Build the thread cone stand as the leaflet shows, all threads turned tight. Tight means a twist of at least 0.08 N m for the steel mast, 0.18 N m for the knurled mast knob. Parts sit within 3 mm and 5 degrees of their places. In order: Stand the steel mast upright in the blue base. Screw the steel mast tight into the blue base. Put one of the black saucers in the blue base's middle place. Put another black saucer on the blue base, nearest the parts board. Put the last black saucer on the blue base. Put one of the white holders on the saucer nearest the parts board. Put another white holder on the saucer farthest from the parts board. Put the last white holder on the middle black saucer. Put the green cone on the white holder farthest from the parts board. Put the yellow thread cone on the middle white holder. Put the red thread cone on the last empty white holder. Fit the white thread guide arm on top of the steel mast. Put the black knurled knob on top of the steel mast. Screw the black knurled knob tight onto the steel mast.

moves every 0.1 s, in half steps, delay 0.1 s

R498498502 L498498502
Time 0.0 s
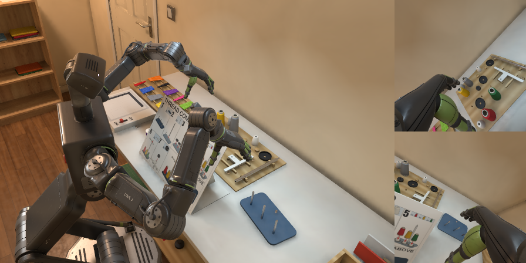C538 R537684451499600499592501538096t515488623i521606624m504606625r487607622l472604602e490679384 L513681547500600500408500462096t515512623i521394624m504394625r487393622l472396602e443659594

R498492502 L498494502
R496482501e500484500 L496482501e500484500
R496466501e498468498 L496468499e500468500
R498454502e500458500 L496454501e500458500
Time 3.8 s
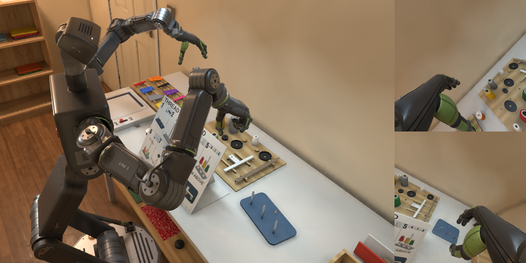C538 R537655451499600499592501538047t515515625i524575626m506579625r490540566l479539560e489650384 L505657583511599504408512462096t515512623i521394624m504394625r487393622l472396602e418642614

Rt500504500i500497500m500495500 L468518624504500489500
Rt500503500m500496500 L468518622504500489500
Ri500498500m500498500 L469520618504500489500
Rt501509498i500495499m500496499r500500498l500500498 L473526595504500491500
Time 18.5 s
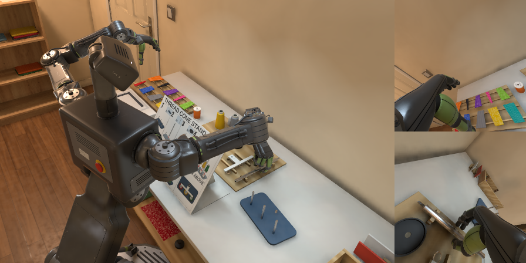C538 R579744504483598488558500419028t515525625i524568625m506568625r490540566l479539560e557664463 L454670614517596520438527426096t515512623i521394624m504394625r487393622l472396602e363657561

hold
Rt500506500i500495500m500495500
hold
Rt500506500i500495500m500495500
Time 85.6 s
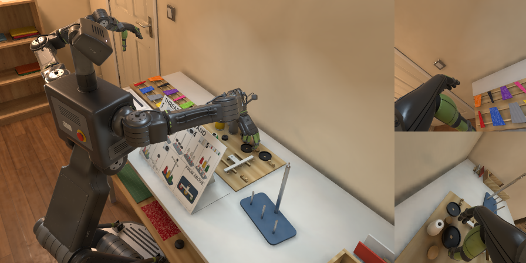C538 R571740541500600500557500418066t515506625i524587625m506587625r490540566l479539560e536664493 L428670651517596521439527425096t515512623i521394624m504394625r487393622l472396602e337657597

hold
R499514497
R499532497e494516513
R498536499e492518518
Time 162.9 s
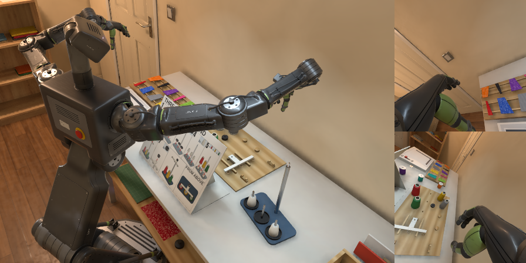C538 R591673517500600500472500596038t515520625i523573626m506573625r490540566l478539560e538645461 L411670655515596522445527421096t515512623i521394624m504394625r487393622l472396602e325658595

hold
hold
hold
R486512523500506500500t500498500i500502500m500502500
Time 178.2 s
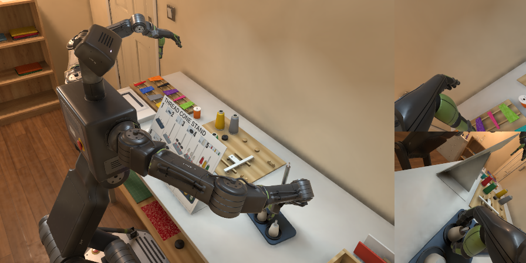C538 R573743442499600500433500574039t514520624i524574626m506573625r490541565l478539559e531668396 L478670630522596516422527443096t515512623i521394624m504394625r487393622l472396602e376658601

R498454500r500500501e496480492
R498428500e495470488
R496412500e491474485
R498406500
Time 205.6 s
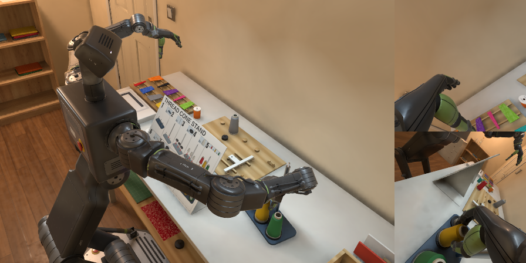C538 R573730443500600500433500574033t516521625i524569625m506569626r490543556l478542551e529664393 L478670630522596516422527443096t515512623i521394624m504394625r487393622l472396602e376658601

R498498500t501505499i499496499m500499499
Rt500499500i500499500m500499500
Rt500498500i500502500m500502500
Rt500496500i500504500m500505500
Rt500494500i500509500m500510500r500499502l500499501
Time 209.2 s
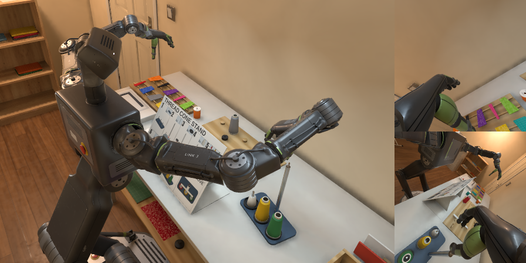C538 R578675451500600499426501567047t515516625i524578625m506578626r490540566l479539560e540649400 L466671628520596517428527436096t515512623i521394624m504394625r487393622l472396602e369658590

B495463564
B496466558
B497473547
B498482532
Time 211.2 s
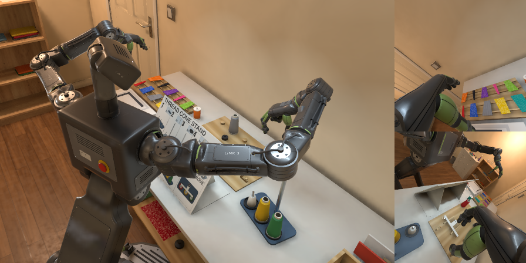C538 R579681484500600499413501550052t515513625i524580625m506580626r490540566l479539560e567652414 L439670616515596522445527421096t515512623i521394624m504394625r487393622l472396602e353658556

R408538581e505496535
R410540582502504501500e506496544
R410538582502506501500e504494552
R409538583502506501500
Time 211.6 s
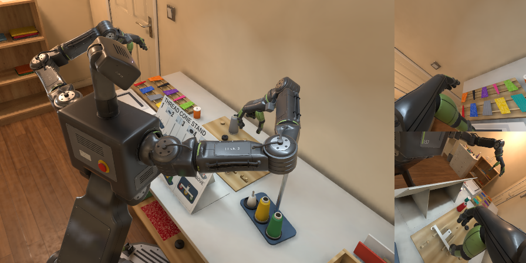C538 R559690502500600499415501552052t515513625i524580625m506580626r490540566l479539560e568651421 L439670616515596522445527421096t515512623i521394624m504394625r487393622l472396602e353658556

R410540582502506501500
R410538582503506499500
R410538582503506499500e491492583
R410540582502506501500e486492592
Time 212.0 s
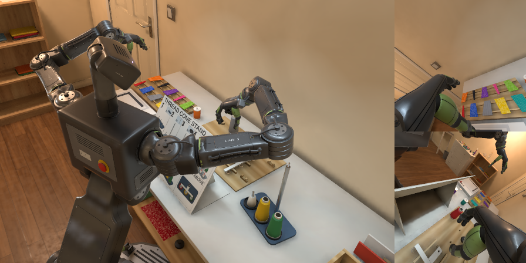C538 R540699520500600499417501556052t515513625i524580625m506580626r490540566l479539560e568650435 L439670617515596522445527421096t515512623i521394624m504394625r487393622l472396602e353658556

R410538582e479498597
R412538582502504501500e472500599
R415540579503506499500
R423540570503506499500
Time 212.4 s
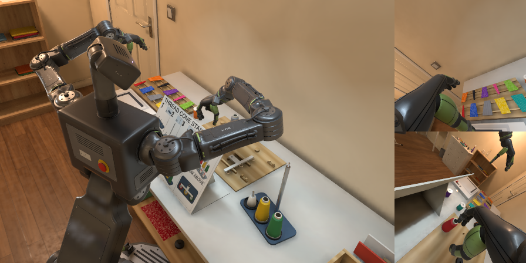C538 R523707536500600499419500558052t515513625i524580625m506580626r490540566l479539560e564649455 L439670617515596522445527421096t515512623i521394624m504394625r487393622l472396602e353658556

R451546545
R480548518
R497530503
R503510499
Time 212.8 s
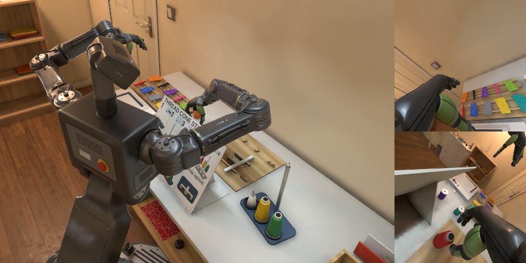C538 R509718549500600499421501561052t515513625i524580625m506580626r490540566l479539560e559653468 L439671617515596522445527421096t515512623i521394624m504394625r487393622l472396602e353658556

hold
hold
hold
hold
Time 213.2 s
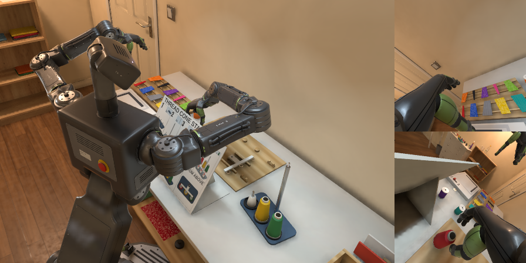C538 R509719549500600500421500561052t515513625i524580625m506580626r490540566l479539560e559654469 L439670616515596522445527421096t515512623i521394624m504394625r487393622l472396602e353658556

R502498496
R504498495
hold
hold
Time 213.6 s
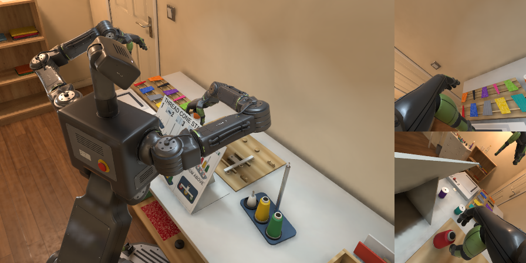C538 R510719549500600500421500561052t515513625i524580625m506580626r490540566l479539560e559654469 L439670617515596522445527421096t515512623i521394624m504394625r487393622l472396602e353658556

hold
R498518495e498504506
R499538493e496512509
R499544493e500522506
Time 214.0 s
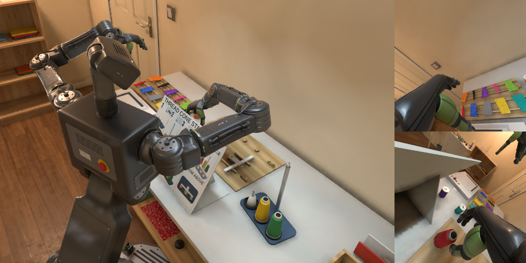C538 R509722548500600499421500561052t515513625i524580625m506580626r490540566l479539560e559654469 L439670617515596522445527421096t515512623i521394624m504394625r487393622l472396602e353658556

R500538496e500524506
R501530498
R502532496
R499516497
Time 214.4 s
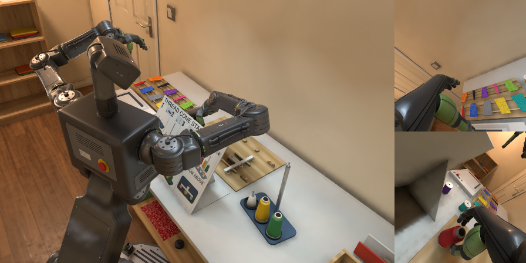C538 R509730548500600500421500561052t515513625i524580625m506580626r490540566l479539560e559658470 L439671617515596522445527421096t515512623i521394624m504394625r487393622l472396602e353658556

hold
R499498497
Rt500506500i500495500m500495500
hold
Ri500495500m500495500
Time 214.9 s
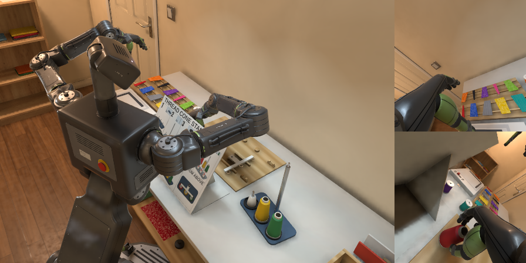C538 R509732548500600500421500561050t515514625i524579625m506579626r490540566l479539560e559660470 L439670617515596522445527421096t515512623i521394624m504394625r487393622l472396602e353658556

Rt500505500i500495500m500494500
Rt500505500i500495500m500494500
Rt500505500i500495500m500494500
Rt500500499i500495500m500494500
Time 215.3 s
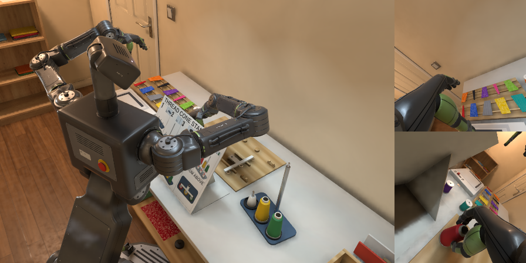C538 R509732548500600500421500561036t515521625i524572625m506571626r490540566l479539560e559660470 L439670617515596522445527421096t515512623i521394624m504394625r487393622l472396602e353658556

Rt500505499i500498500m500498499
Rt500511498i500498499m500497498r500500498l500500498
Rt501517497i499496499m500496498r500500497
Rt501514497m500494498r500500497l501500497
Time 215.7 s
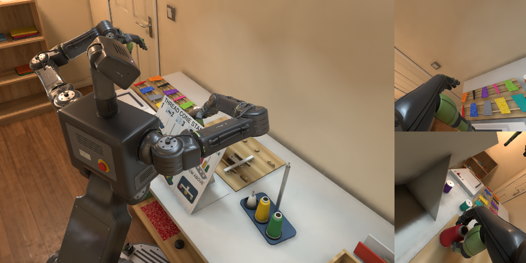C538 R509732548500600500421500561034t515521624i524570626m506569625r490540566l479539559e559660470 L439670617515596522445527421096t515512623i521394624m504394625r487393622l472396602e353658556

Rt501514497i499493498m500493497r500500497
Rt501513497i499492498r500500497l501501497
Rm500493498r500500497
hold
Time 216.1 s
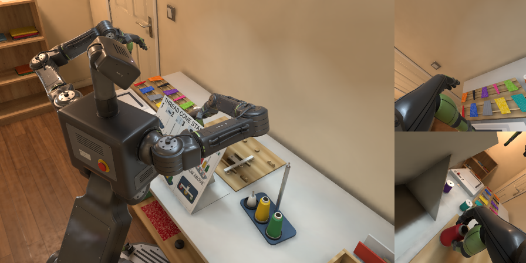C538 R509732548500600500421500561032t515523624i524571625m506570625r490540562l479539556e559660470 L439670617515596522445527421096t515512623i521394624m504394625r487393622l472396602e353658556

R502492496i499493499r500500497l500500498
R502464496
R505436493500498500500
R524428473500486500500r500501498l500501499e512472472
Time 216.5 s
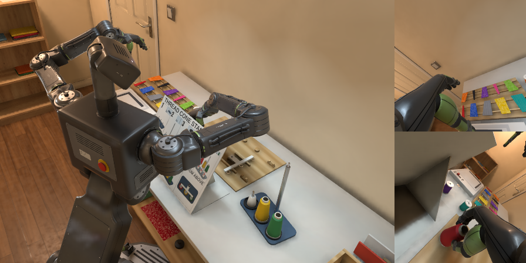C538 R509729548500600500421500561032t515523624i524570626m507570625r490540558l479540553e559659469 L439670617515596522445527421096t515512623i521394624m504394625r487393622l472396602e353658556

R547436448500470500500
R572454426500456500500
R589472411499448502500r499501499l500501499e527516440
R595482403497442501500e522514442
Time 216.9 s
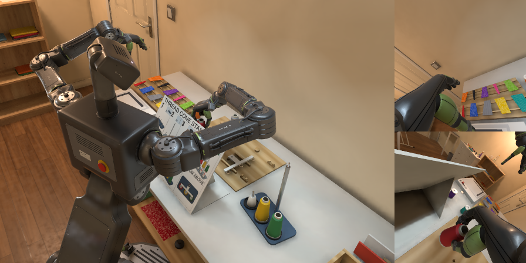C538 R519716539500600500410500544032t515523624i524570626m507570625r491541557l479541552e563656460 L439670617515596522445527421096t515512623i521394624m504394625r487393622l472396602e353659556

R595482403498440499500e515508452
R589482401498440499500r500502499e512504455
R582478396500440500500e511500453
R575480388498440499500e509494447
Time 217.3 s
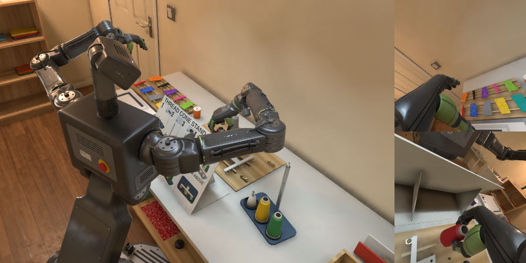C538 R536713521500600500400500508032t515523624i524570626m507570625r490542556l478542551e567658448 L439670617515596522445527421096t515512623i521394624m504394625r487393622l472396602e353658556

R567482381498440499500e507494440
R558482377498440499500e506500433
R550482375498442499500e503500430
R541482387498448499500e500500433
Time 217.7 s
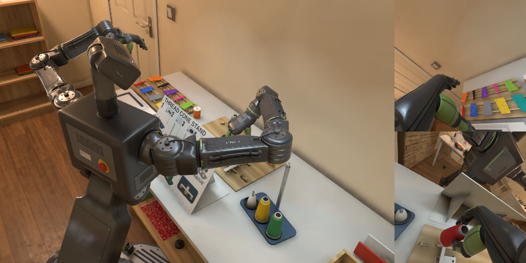C538 R552709497500600501406500465032t515523624i524570626m507570625r490543556l478542551e569657434 L439670616515596522445527421096t515512623i521394624m504394625r487393622l472396602e353658556

R533484399496454498500e497498440
R529486408496458498500e491476442
R529488415498462499500e487454449
R527488418498462499500e481446447
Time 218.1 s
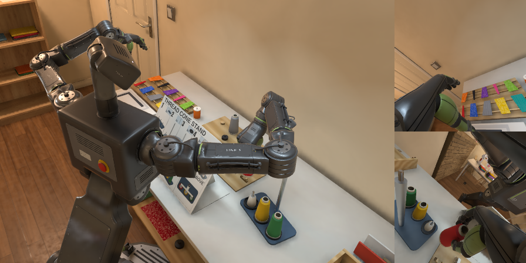C538 R561705472500600501428500430032t515523624i524570626m507570625r490543556l478542551e568655419 L439670616515596522445527421096t515512623i521394624m504394625r487393622l472396602e353658556

R520502430498470499500e484462461
R512528455497482501500e492490477
R507536479497492501500
R503520493498496499500
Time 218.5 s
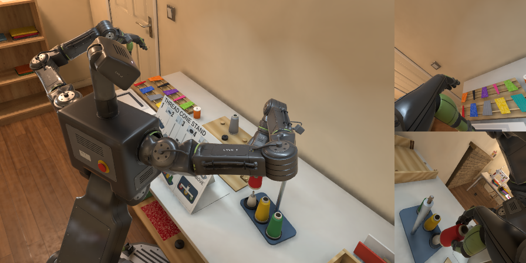C538 R565706458499600500445500417032t515523624i524570626m507570625r490543556l478542551e565648410 L439670616515596522445527421096t515512623i521394624m504394625r487393622l472396602e354658556

hold
hold
hold
hold
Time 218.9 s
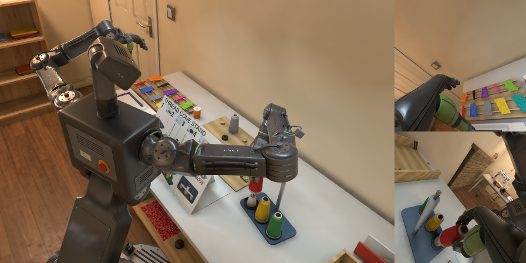C538 R566709458500600500446499416032t515523624i524570626m507570625r490543556l478542551e565649410 L439670617515596522445527421096t515512623i521394624m504394625r487393622l472396602e354659556

hold
R498498499
hold
R496498498
hold
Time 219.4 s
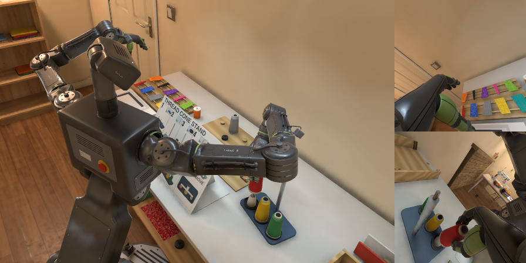C538 R566709457500600500446499416032t515523624i524570626m507570625r490543556l478542551e565649410 L439670616515596522445527421096t515512623i521394624m504394625r487393622l472396602e354659556

hold
R498508499
R498518499
R498528499
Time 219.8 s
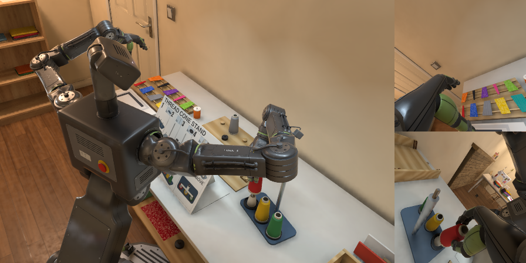C538 R565711458500600500446499416032t515523624i524570626m507570625r490543556l478542551e566649410 L439670616515596522445527421096t515512623i521394624m504394625r487393622l472396602e354659556

R498538499e505518504
R499550497
R499558497t502513497m499493498
R498550499e505524504
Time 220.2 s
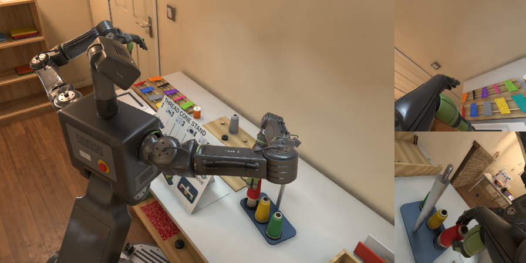C538 R565719458500600499446499416032t515523624i524570626m507570625r490543556l478542551e566652411 L439670616515596522445527421096t515512623i521394624m504394625r487393622l472396602e354658556

R498538499
R499530497
R499522497
R499512497
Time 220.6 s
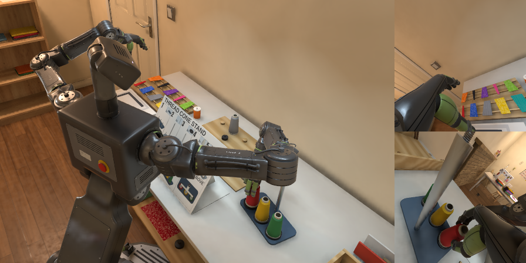C538 R565728458500600499446499416032t516523624i524570626m506569625r490543556l478542551e567656412 L439670616515596522445527421096t515512623i521394624m504394625r487393622l472396602e353658556

R498502499
hold
hold
Rt500510499i499494499m500495499
Rt500503500i500498500m500498500
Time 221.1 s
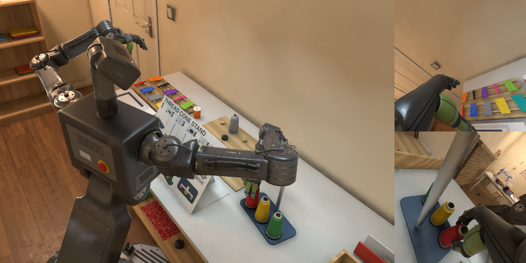C538 R565730458500600500446499416032t516523624i524570626m506569625r490543556l478542551e567657413 L439670616515596522445527421096t515512623i521394624m504394625r487393622l472396602e353658556

Rt500499500i500501500m500501500
Rt500497500i500504500m500503500
Rt500496500i500505500m500505500
Rt500494500i500506500m500508500r500498504l500498504
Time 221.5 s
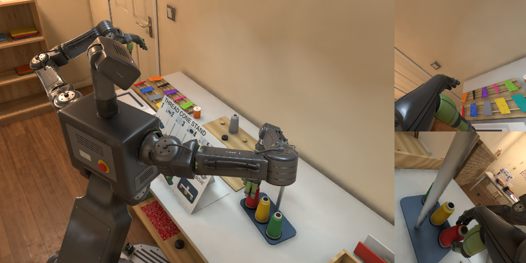C538 R565730458500600500446499416036t516520625i524572626m506571626r490543556l478542551e567657413 L439670616515596522445527421096t515512623i521394624m504394625r487393622l472396602e353658556

Rt499496500m500506500l500499503
Rr500498507l501498506
Rr500499504
Rr500500504l501499504
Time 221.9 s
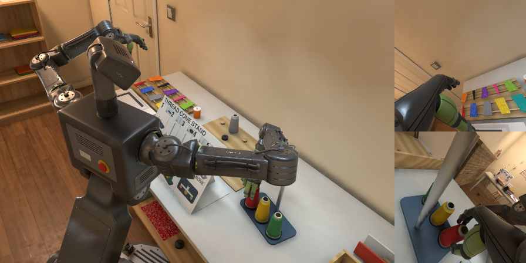C538 R565730458500600500446499416048t515515625i524578626m506578626r490541560l478540555e567657413 L439670616515596522445527421096t515512623i521394624m504394625r487393622l472396602e353658556

Rr500500502l500500502
Rt500501500r500500502
Rl500500501
Rr500499501
hold
R499494497r500500501
R499470497
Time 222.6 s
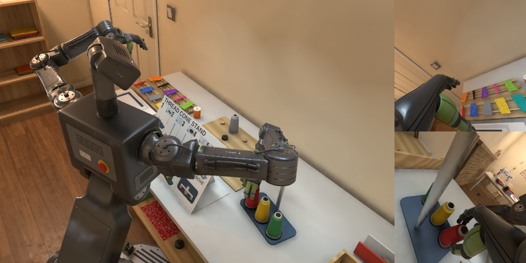C538 R565730458500600500446499416047t515516625i524578626m506578626r490540566l479539560e567657413 L439670616515596522445527421096t515512623i521394624m504394625r487393622l472396602e353658556

R500442500t500505500i500494500m501494500
R501422509500502500500t500505499i500497499m501497499
R503422523500504500500i500496500m500496500
R511454557500510500500t500504499i500497499m500498499r500500499e507468557
